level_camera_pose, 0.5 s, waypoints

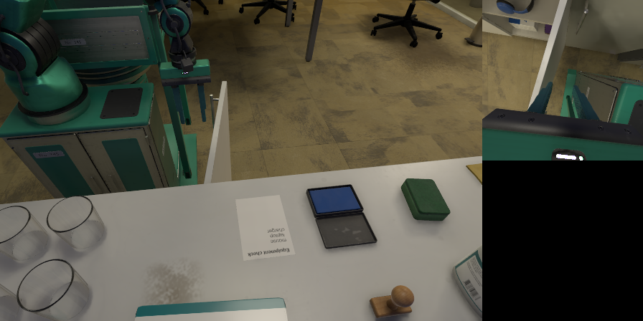R -147 527 669, 2 99 -10, -99 1 -14, 52. Camera 1271, 0 73 68, 100 1 0
R463632417502599490401501486052

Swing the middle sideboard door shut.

R461632418501600491401500486052
